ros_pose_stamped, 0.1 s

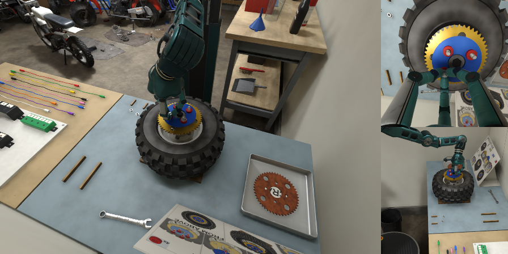R 596 30 217, 0 0 -100, 49 87 0, 8, tips 0 -12 152, 11 6 152, -10 6 152. Base. Camera 961 175 615, -63 -13 -77, -22 98 1
pose: {position: {x: 0.5959, y: 0.0301, z: 0.2173}, orientation: {x: -0.254, y: -0.967, z: -0.001, w: 0.002}}
gripper: {position: 0.0076}
thumb: {thumb_x: 0.0000, thumb_y: -0.0121, thumb_z: 0.1519}
index: {index_x: 0.0108, index_y: 0.0062, index_z: 0.1520}
middle: {middle_x: -0.0102, middle_y: 0.0059, middle_z: 0.1522}
base: {forward: 0.0000, left: 0.0000, turn_left: 0.000}

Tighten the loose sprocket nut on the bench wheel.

pose: {position: {x: 0.5962, y: 0.0305, z: 0.2181}, orientation: {x: -0.193, y: -0.981, z: 0.000, w: 0.002}}
gripper: {position: 0.0090}
thumb: {thumb_x: 0.0000, thumb_y: -0.0132, thumb_z: 0.1519}
index: {index_x: 0.0119, index_y: 0.0068, index_z: 0.1521}
middle: {middle_x: -0.0113, middle_y: 0.0064, middle_z: 0.1522}
